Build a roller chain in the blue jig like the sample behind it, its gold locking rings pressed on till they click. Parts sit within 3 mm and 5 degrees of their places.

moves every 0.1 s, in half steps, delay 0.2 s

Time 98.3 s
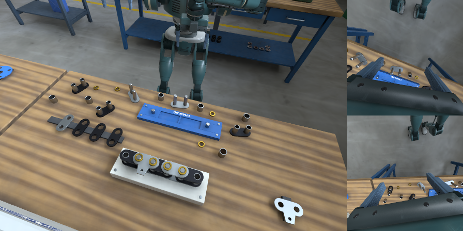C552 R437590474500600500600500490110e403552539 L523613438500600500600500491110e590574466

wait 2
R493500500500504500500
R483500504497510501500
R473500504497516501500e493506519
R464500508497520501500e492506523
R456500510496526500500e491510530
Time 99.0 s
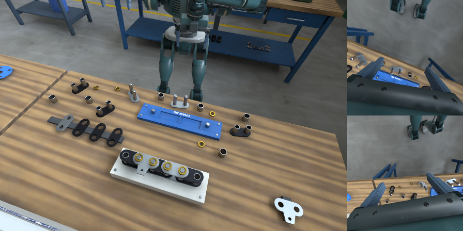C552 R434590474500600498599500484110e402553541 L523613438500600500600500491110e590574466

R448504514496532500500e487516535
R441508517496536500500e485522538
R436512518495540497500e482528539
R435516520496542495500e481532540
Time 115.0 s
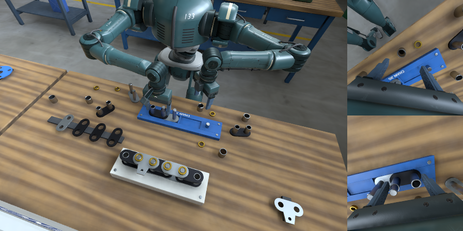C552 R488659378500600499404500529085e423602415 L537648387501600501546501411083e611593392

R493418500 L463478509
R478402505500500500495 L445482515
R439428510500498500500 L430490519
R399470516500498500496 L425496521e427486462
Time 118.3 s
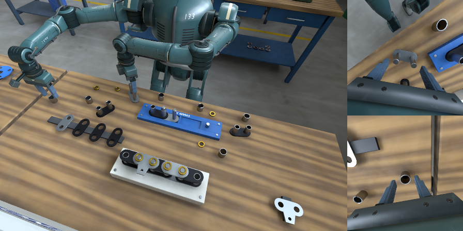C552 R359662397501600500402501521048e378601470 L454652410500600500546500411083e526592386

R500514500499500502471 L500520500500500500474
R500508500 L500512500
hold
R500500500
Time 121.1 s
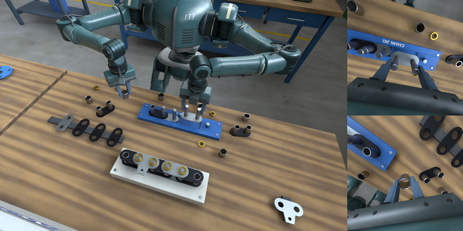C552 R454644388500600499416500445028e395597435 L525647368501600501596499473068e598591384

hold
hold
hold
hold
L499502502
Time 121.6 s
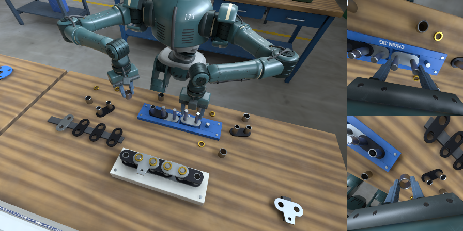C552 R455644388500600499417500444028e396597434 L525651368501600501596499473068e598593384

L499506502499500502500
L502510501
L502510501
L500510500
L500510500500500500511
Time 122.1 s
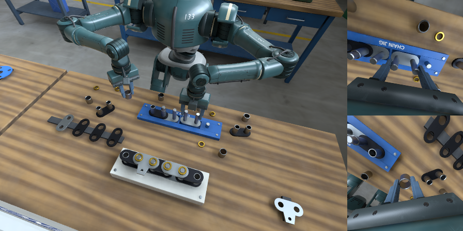C552 R455644388500600499417500444028e396597434 L525653369500600501596500473068e598594384

L500506500
hold
hold
R503498499 L500496500
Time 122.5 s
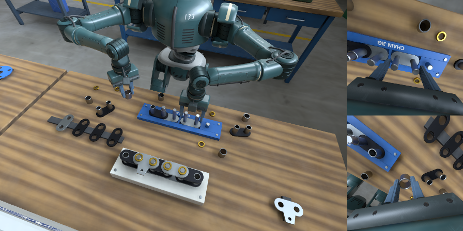C552 R455644388500600499417500444028e396597434 L525655369500600500596500473079e598595384

R518486495 L500472500
R535474489 L506446499
R564476482500498500500 L534434496500496500500
R587486475 L566436490502490501505
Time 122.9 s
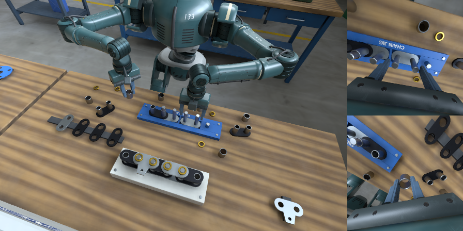C552 R459641387500600499417500444028e398595431 L525649368500600500596500473079e599592384

R599494471 L600470486502486501500
R600500469 L622508481501482498507e588504563
R597506472 L632526480501480498500
R584512476499500497500 L629528481500480500503
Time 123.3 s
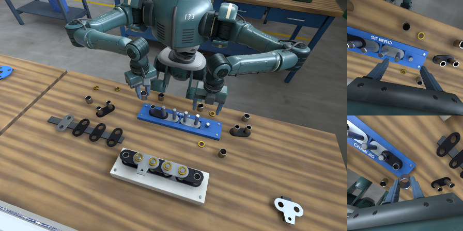C552 R479640381500600500417500444028e414594419 L545642365500600501598500483086e614591395

R564518482 L626530481500482500500
R546522487 L619532481499484497500
R524516492 L592536486499486497500
L563536491500490500500
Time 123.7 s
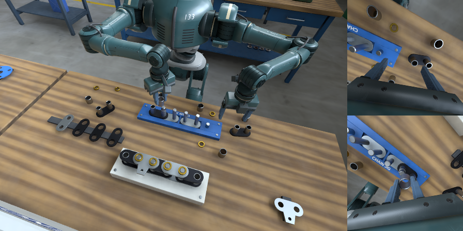C552 R494643377501600500417501444028e427595412 L572649361500600501600500496089e628595411

L534524496
L511508498
hold
hold
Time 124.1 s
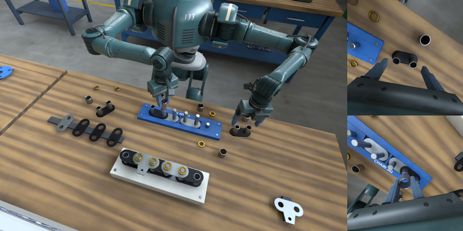C552 R495644376501600499417501444028e428596412 L581654360499600501600501501089e631596415

hold
hold
R500504500 L498514499499502497500
R499510502 L498526499
R499522502 L498524499500502500500
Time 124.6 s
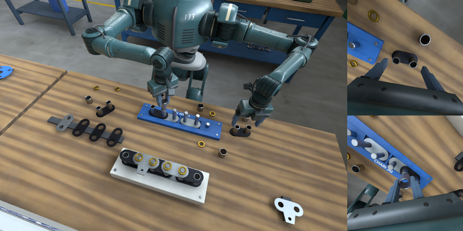C552 R494644376501600499417501444028e428596412 L580655360500600501600500500089e631596415

R500532500 L498518499
R501532498 L500516500
R501528498 L500518500
R502534501 L500516500
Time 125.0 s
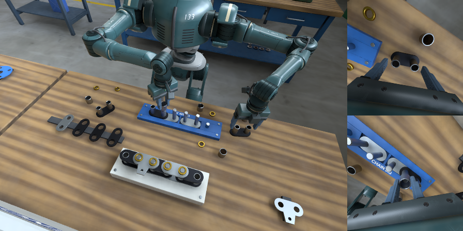C552 R494650376501600499417501444028e428599412 L580659360500600501600500499089e631597414

R500540500 L500512500
R500536500 L500508500
R500526500499500502512 L500506500500500500474
R500512500
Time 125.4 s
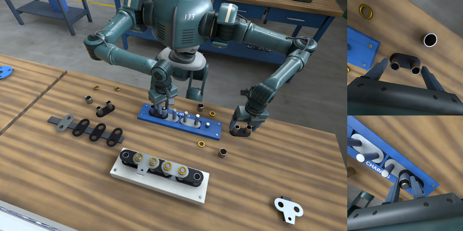C552 R495658376501600499417501444028e428603412 L580662360500600501600500499089e631598414

R500504500
hold
L500500500
hold
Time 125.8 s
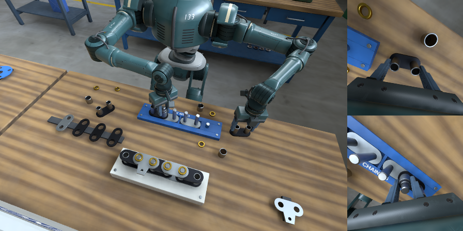C552 R495660376501600499418500443028e428603412 L580663360500600501600500499074e631598414

hold
hold
R500496500 L500498500
R500478500 L500484500
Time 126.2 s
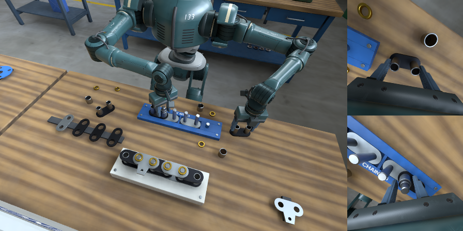C552 R494660376501600499417500443040e428603412 L580663360500600501600500499074e631598414

R500454500 L497464501
R494424501 L482444503500502500500
R481408504500498500510 L463432505500506500500e488482485
R441434507500496500500 L442434505500512500500e479478470
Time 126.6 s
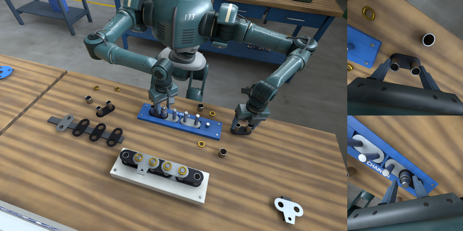C552 R494650376501600499417500444040e428599412 L579656360500600501600500499074e631597414

R403474511500494500515 L425442509500514500500
R383504512503492499500 L415456510500514500500
R382516514502490501510 L413462510500516500500
R382522514500490500500 L413466510500516500500
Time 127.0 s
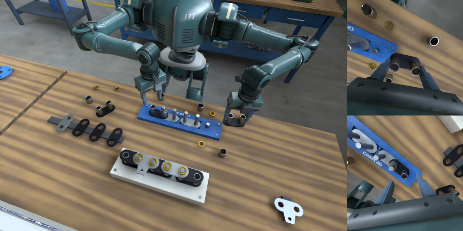C552 R476642378501600499420500440060e413595419 L564644362500600501599500489074e625593405

R380522513500492500510 L413470510500516500500
R383522512502492501500 L417480511502514501500
R384522514502492501509e440502568 L425492509502512501500e448484459
R390524512500492500500 L446510506500510500500
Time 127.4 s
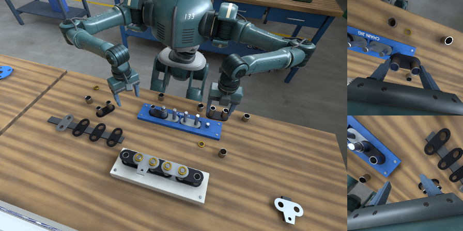C552 R450647381501600499424500435078e396598434 L545638364501600501597500478074e613590394

R400524512500492500503 L469522504499506502500
R421530509 L486520503
R445532505499496502500 L496508500500502500500
R473522504
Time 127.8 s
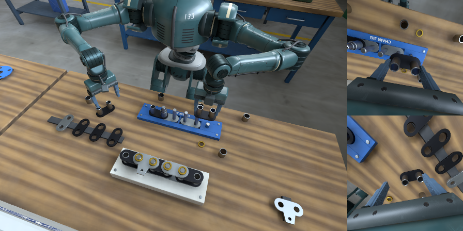C552 R429652383501600500428500431090e387599446 L537641365500600501596500473074e608590390

R492506502
L502498501
hold
R500500500
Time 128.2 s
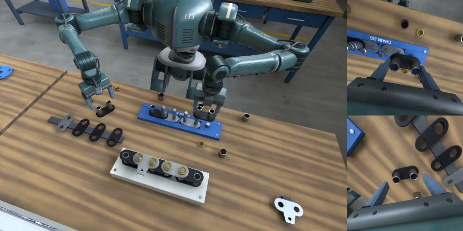C552 R425655384500600499429500430090e386600449 L537642365501600501596500472074e607590390

hold
R500506500
R500516500 L500502500
R500520500501500498500 L500508500
R500516500 L500516500
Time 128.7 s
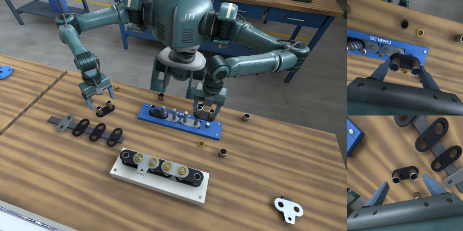C552 R425657384500600499429499430090e386601448 L537642365500600501596500472074e607590390

R500514500 L502524501
R500514500 L501534503
R498514499 L500538500497498501500
R498514499 L500534500
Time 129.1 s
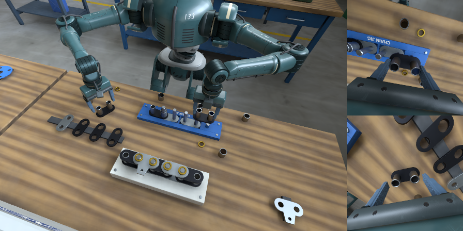C552 R425660384501600500429500430090e386602448 L537647365500600501596500472074e608592390

R500512500 L500530500500500500500
R502508501 L500530500
R500506500 L499526502
R500506500 L499522502
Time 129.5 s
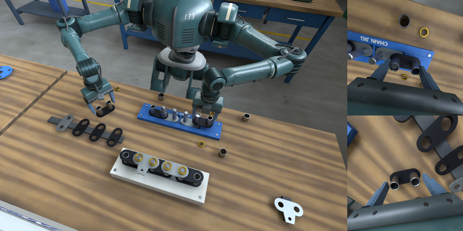C552 R425662384501600500429500430090e386603448 L537655365500600501596500473074e608595390

R500504500500500500473 L500516500500500500510
hold
hold
hold
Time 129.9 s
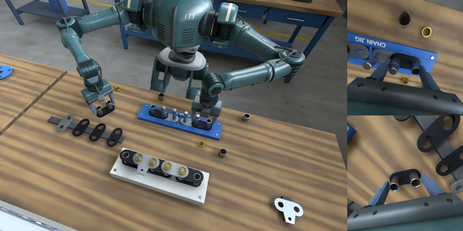C552 R425663384501600500429500430075e386604448 L537658365500600501596500473084e608597390

hold
hold
R503484499500502500500 L500492500
R504456500 L500478500
R528432497500510500500 L500458500
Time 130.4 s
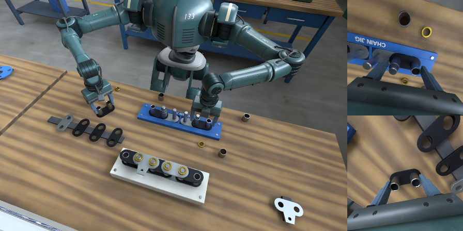C552 R425663384501600500428500430074e386604448 L537658365500600501596500473084e608596390

R569424489500524500500 L500436500
R605434484499536502500 L511432509500500500494
R623452482499542502500e554474423 L528440523
R631466482500544500500 L547468537500500500483e546486536
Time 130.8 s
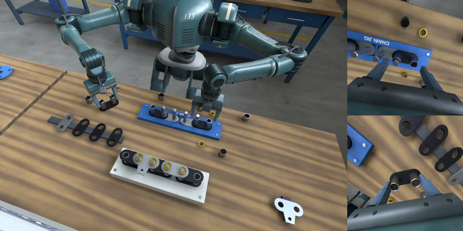C552 R438648382501600499418500443074e391599440 L538646366500600501596500473084e609592390

R633470481501546498500 L561506546e559500550
R634472479500548500500 L567534550500500500488
R632474480500546500500 L567546550
R633472481498546499500 L562546547503500499491
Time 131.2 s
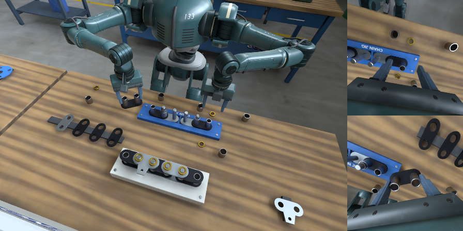C552 R467642378500600500404500473074e407594423 L550645375500600500596500473058e620592400

R631472482498546499500 L554544542
R629478481500546500500 L544542535500500500497
R623488482500544500500 L531538525
R604508486500536500500 L519528515
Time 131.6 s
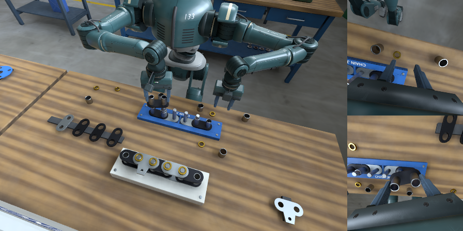C552 R495636374500600500400500507074e431590411 L561655384500600501596500473046e630596414

R571530489498526499500
R538534493499516497500 L499502502
R515520495
hold
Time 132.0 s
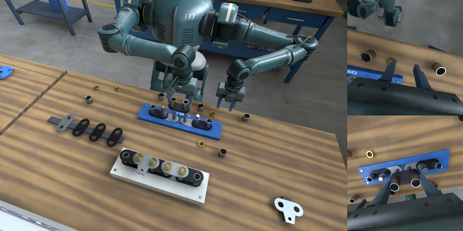C552 R512641371501600500404501527074e447592408 L564658386500600501596500473046e632597417

hold
hold
R499504502499498502500
R499508502
R500512500499498502500
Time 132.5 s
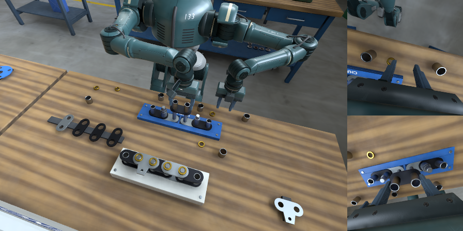C552 R513642371501600500404501528074e447592408 L564658386500600501596500473046e632597416

R500516500
R500526500
R500532500
R500536500
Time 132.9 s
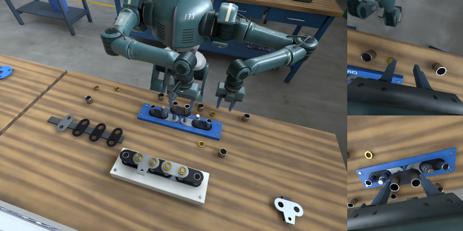C552 R513646371500600499404500527074e447594408 L564658386500600501596500473046e632597416

R500536500
R500536500
R500534500
R500526500
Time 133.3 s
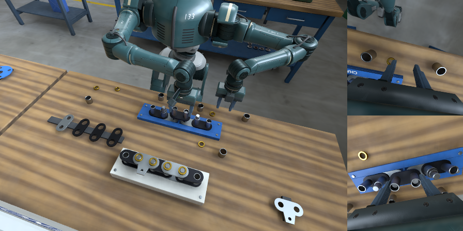C552 R513654371500600499404500527074e447598408 L564658386500600501596500473046e632597416

R500520500500500500511
hold
R500502500
hold
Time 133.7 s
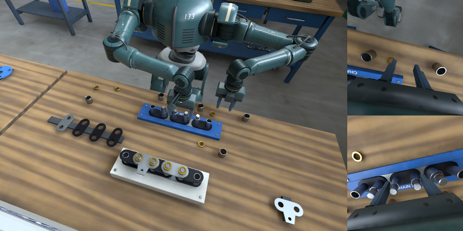C552 R513659371500600499404500527085e447600408 L564658386500600501596500473046e632597416

R500496500 L498498499
R500478500 L488488504
R499452502 L471478508
R492420502 L447478516
R480404506500500500495 L424484522
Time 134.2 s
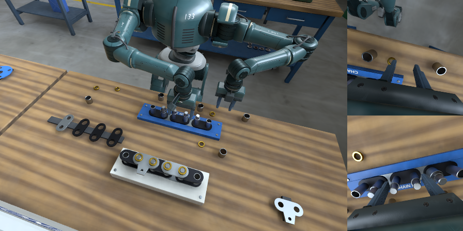C552 R513655371500600499404500527085e447598408 L562657387500600501596500473046e631596414

R441430514 L410492525e435490420
R402472523500500500494 L409498527e422488419
R380502528 L407500526
R376516530500500500495 L407500526
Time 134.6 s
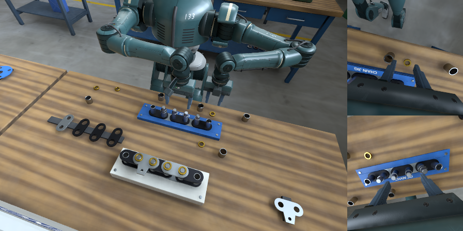C552 R504640373500600499404501527076e435591410 L546654391500600501596500473046e618595398

R379520529 L407500526
R379522529502500501495 L409502527
R378522531 L407502526
R379520529502500501496 L407502526
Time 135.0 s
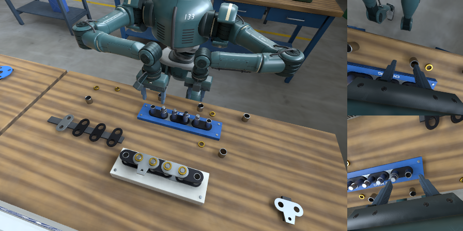C552 R478642379501600498404501527066e411594421 L525654397501600501596500473046e596595383

R380518528 L409502527e394494472
R379520529502500501495 L412504526
R381520530 L418506524
R379520529500500500496 L425510521
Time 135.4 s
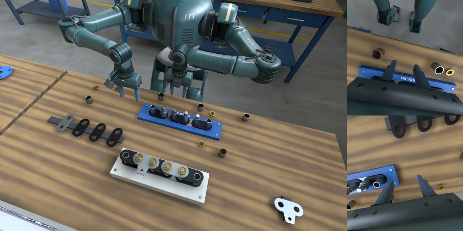C552 R451647386500600499404501527057e393597438 L505654403501600501596500473046e573594377

R380520528 L443516515
R380520528500500500496 L462522511
R386520526 L482516505
R397524527
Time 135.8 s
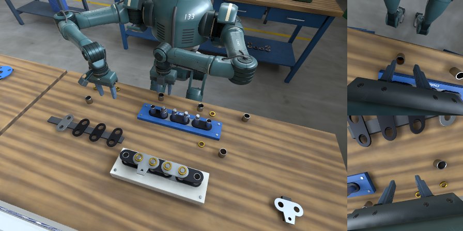C552 R425651392500600499404501527048e382599457 L491657407501600501596500473046e559597376

R419530519
R442532513
R470522507
R491508503500500500497
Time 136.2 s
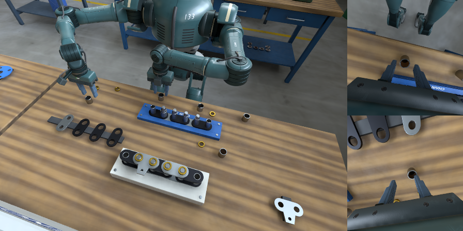C552 R405657397500600499404501527048e378600469 L490659407500600501596500473046e558597376

R500500500
hold
hold
hold
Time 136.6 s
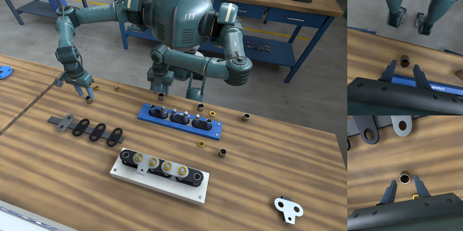C552 R402659398500600499404501526045e378601469 L490659407500600501596500473046e558597376

R502508501 L499508502
R502518501503500499500 L497516501
R500526500e502502494 L497524501
R501526498e502500494 L500526500
R500522500 L502522501
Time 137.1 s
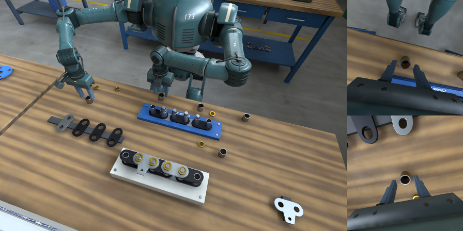C552 R402662398501600500404501526045e378601469 L489662407500600501596500473046e558599376

R500514500500500500474 L500516500500500500473
R500508500 L500508500
hold
hold
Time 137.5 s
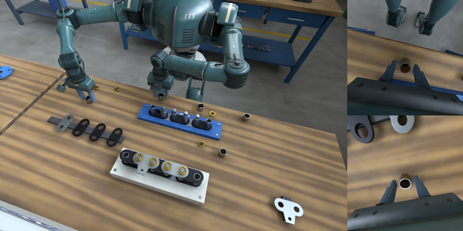C552 R402666398501600500404501526036e378602468 L489665407500600501596500473036e558601377

hold
hold
R503496499 L500496500
R508476498498496499500 L501480498
R522454495498490499500 L502458494500496500500
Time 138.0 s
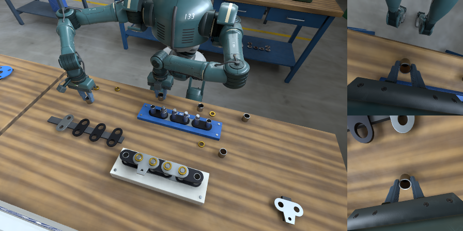C552 R402666398501600500404500526029e378602468 L490665407500600501596500473029e558601377

R553446491500474500500 L511440476500482500500
R588450485499458502500 L523430453501466498500
R608462479499450502500 L534432436501454498500
R613476480500448500500 L538442429500446500500
